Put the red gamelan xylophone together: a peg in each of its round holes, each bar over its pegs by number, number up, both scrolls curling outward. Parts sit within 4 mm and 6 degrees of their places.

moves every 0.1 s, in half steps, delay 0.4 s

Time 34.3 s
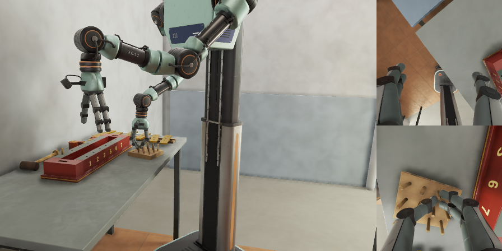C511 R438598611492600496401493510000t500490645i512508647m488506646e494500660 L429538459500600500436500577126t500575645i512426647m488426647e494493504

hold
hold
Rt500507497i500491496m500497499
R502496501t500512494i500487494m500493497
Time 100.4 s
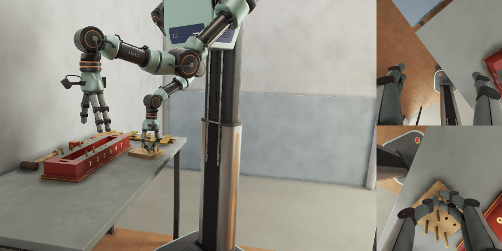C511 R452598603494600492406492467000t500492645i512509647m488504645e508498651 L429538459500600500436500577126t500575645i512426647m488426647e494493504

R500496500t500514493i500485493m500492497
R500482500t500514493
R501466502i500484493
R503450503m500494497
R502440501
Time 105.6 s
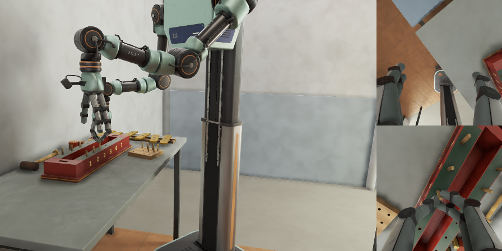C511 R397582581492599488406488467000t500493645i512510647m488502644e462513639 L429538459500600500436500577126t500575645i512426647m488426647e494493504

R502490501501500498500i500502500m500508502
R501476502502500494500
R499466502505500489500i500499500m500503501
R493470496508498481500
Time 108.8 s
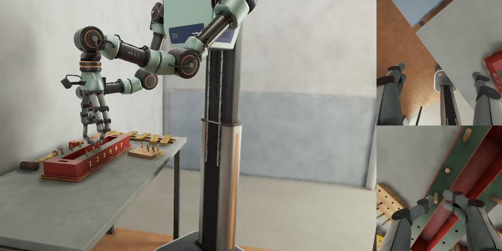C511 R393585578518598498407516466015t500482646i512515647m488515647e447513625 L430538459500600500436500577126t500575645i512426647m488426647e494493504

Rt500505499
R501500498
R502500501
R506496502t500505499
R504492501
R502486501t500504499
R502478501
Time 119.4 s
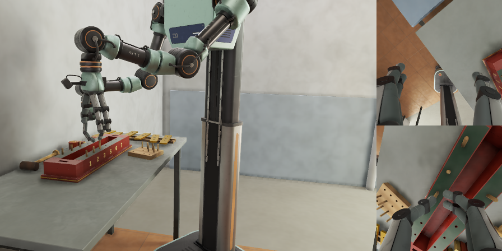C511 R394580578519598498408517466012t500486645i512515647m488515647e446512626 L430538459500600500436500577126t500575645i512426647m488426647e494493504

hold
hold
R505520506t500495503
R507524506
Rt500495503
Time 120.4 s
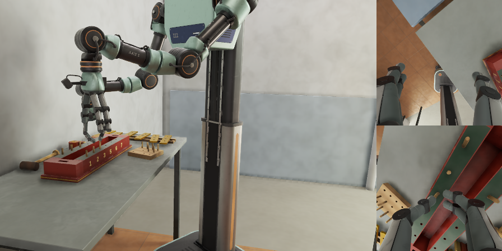C511 R394581578519598498408517465013t500485645i512515647m488515647e446512626 L430538459500600500436500577126t500575645i512426647m488426647e494493504

R502528509
hold
R502528507
hold
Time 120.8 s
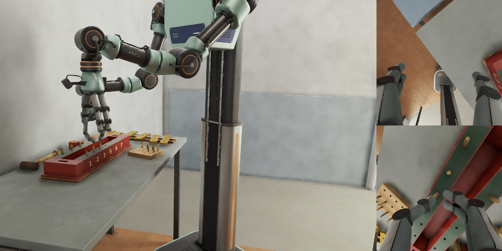C511 R394581578519598498408517465014t500484645i512515647m488515647e446512626 L430538459500600500436500577126t500575645i512426647m488426647e494493504

Rt500497503
hold
hold
R507528511
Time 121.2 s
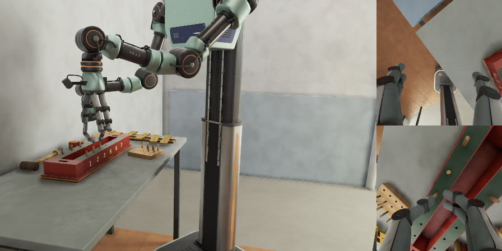C511 R394581578519598498408517465015t500483645i512515647m488515647e445512625 L430538459500600500436500577126t500575645i512426647m488426647e494493504

Rt500498502
R507528511
hold
hold
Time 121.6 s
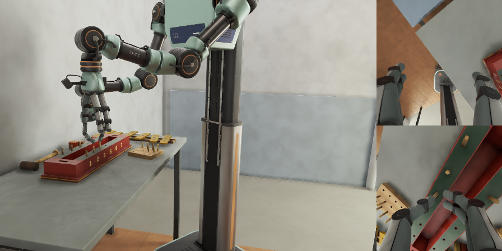C511 R394581577519598498408517465015t500483646i512515647m488515647e446512625 L430538459500600500436500577126t500575645i512426647m488426647e494493504

Rt500496503
hold
R504530507
R504534507
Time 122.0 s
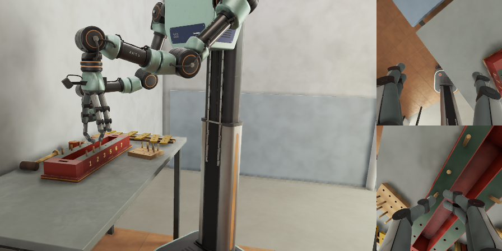C511 R394582578519598498408517465013t500485645i512515647m488515647e446512625 L430538459500600500436500577126t500575645i512426647m488426647e494493504

hold
hold
hold
R503530509
R503532509
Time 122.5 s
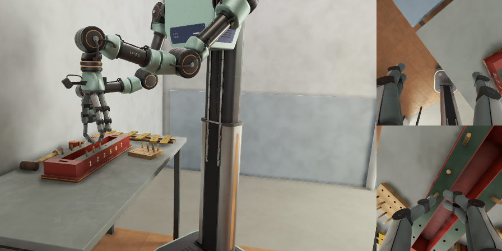C511 R394583578519598498408517465013t500485645i512515647m488515647e446512625 L430538459500600500436500577126t500575645i512426647m488426647e494493504

hold
R506526508
hold
hold
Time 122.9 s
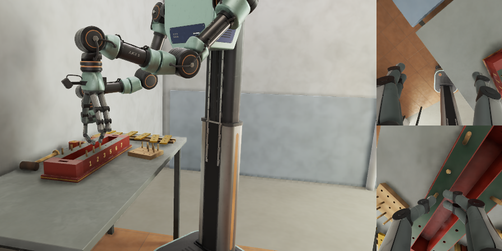C511 R394584578519598498408517466013t500485645i512515647m488515647e446512625 L430538459500600500436500577126t500575645i512426647m488426647e494493504

R503526509
R503528509t500495503
R503530509501500502500
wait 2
R507530511
R507532511
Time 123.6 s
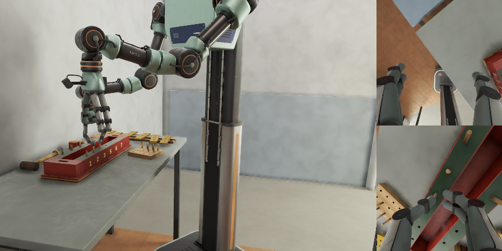C511 R394584578519598498408517465013t500484645i512515647m488515647e446512625 L430538459500600500436500577126t500575645i512426647m488426647e494493504

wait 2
R505520506
R501506502
R500496500
R502486501
R505472504
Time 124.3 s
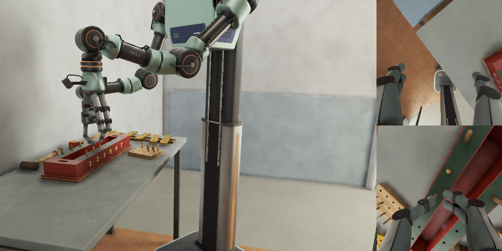C511 R394584578519598499408517465013t500485645i512515647m488515647e446512625 L430538459500600500436500577126t500575645i512426647m488426647e494493504

R510460507499500504500t500501500
R535466523498500506500t500503498
R561480541498500508500
R578490554497502510500
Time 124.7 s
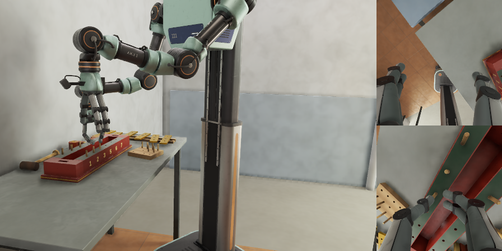C511 R393581578518598499408517466017t500481648i512515647m488515647e447513626 L429538459500600500436500577126t500575645i512426647m488426647e494493504

R587496559497502510500
R591500560497500510500
R589500560497500510500
R591500560497500510500
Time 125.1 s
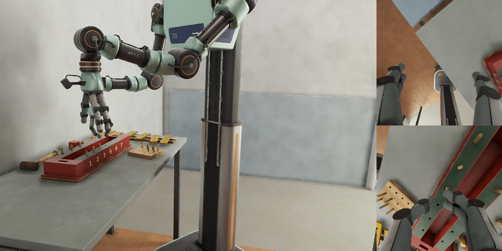C511 R404576585513599497407511466014t500484646i512515647m488515647e457513639 L429538459500600500436500577126t500575645i512426647m488426647e494493504

R589500560497502510500
R589502560497502511500
R589506560497500511500
R582514556497500510500
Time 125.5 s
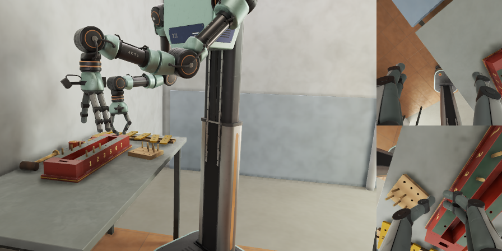C511 R423576598505600495406503466014t500484646i512515647m488515647e475506658 L429538459500600500436500577126t500575645i512426647m488426647e494493504

R573524549497500510500
R556540537
R538552526
R521550515
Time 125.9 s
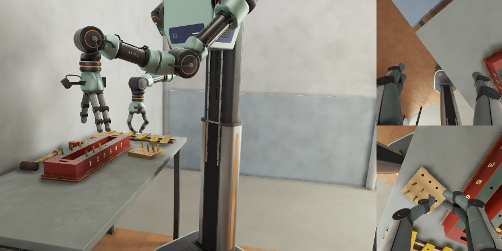C511 R441578611497600493406495467014t500484646i512515647m488515647e492493671 L429538460500600500436500577126t500575645i512426647m488426647e494493504

R507538504
R502522501
R502508501
hold
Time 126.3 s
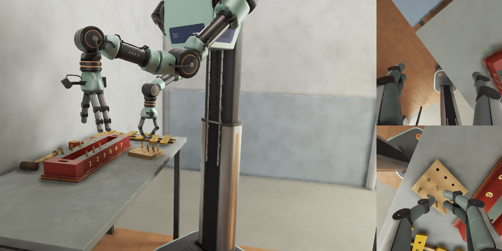C511 R449587616495600492406492467014t500484646i512515647m488515647e501489670 L430538459500600500436500577126t500575645i512426647m488426647e494493504

hold
hold
R501510498
R501520496
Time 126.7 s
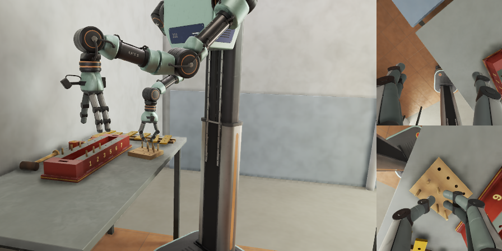C511 R450590616495600492406492467014t500484646i512515647m488515647e501490669 L429538459500600500436500577126t500575645i512426647m488426647e494493504

R501524498
R502522501
R502520501
R502516501
R502510501
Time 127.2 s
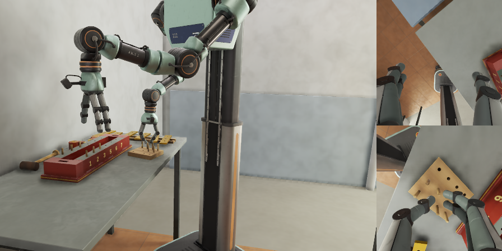C511 R449593616495600492406492467014t500484646i512515647m488515647e501492667 L429538459500600500436500577126t500575645i512426647m488426647e494493504

R502504501
hold
hold
hold
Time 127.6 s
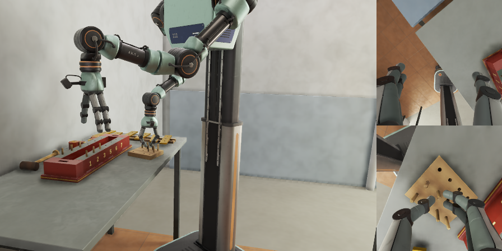C511 R449597616495600492406492467014t500484646i512515647m488515647e501494665 L429538459500600500436500577126t500575645i512426647m488426647e494493504

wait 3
Rt500506500i500495500m500495500
hold
Rt500506500i500495500m500495500
Rt500506500i500495500m500495500
Rt500506500i500495500m500495500
Rt500501500i500499500m500495500
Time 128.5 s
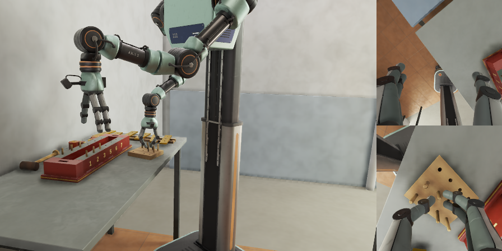C511 R449598616495600492406492467009t500487646i512513647m488513647e501494665 L429538459500600500436500577126t500575645i512426647m488426647e494493504

Rt500503498i500496498m500499499
Rt500507496i500493497m500498498
Rt500509495i500492496m500497497
Rt500508496
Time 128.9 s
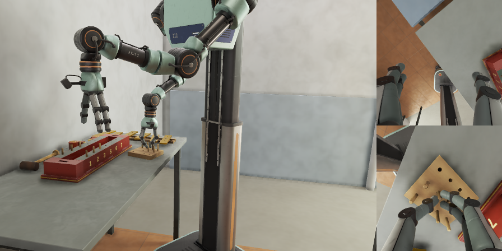C511 R449597616495600492406492467000t500492647i512510648m488507647e501494665 L429538459500600500436500577126t500575645i512426647m488426647e494493504

Ri500491496m500498499
hold
hold
Rt500511495i500488495m500495498
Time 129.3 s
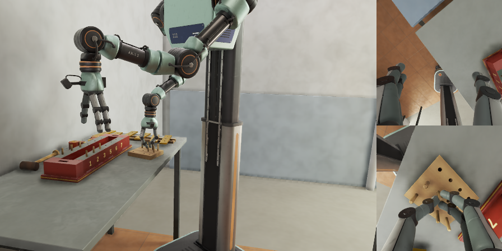C511 R449598616495600492406492467000t500493645i512510647m488504644e501494665 L429538459500600500436500577126t500575645i512426647m488426647e494493504

R502496501t500515493i500484494m500492497
R502482501i500484493
R502466501t500514493m500493497
R502448501500502500500i500483492
R499436502
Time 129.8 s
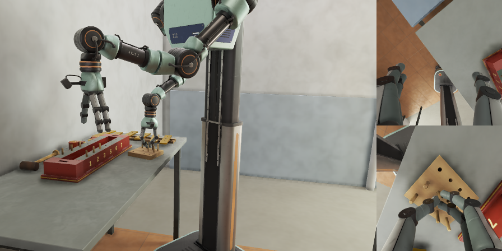C511 R449598616495600492406492467000t500494645i512510647m488503644e501494665 L429538459500600500436500577126t500575645i512426647m488426647e494493504

R490422499500502500500
R475418494
R449426489500504500500
R425444486
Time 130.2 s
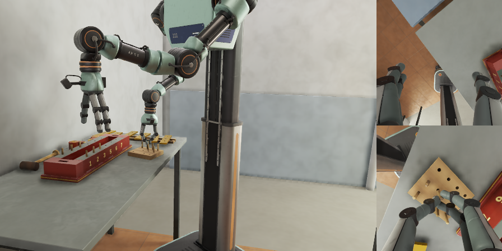C511 R449589616495600492406492467000t500495645i512510647m488502644e501490670 L429538459500600500436500577126t500575645i512426647m488426647e494493504

R405462482500504500500
R397476480500504500500
R396488479
R396492479499502502500
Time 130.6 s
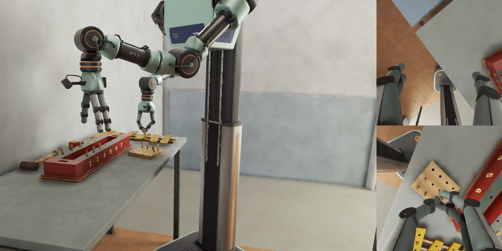C511 R442574614494600492405492469000t500495645i512510647m488502644e486487679 L430538459500600500436500577126t500575645i512426647m488426647e494493504

R397496480499504502500
R396498479
R396498479500502500500
R396498479500502500500
